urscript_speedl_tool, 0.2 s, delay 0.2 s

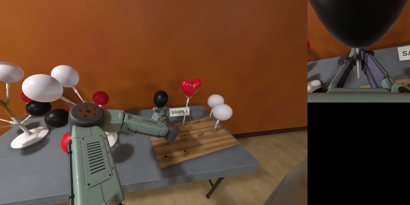R 14 417 589, -29 12 95, 92 30 25, 8. Base. Camera 638, 0 52 85, 100 0 0

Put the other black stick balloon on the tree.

speedl(in_tool([-0.083, -0.223, 0.022, 0.32, 0.12, 0.52]), a=5)
rq_move(255)
set_base([0.000, 0.000, 0.00])
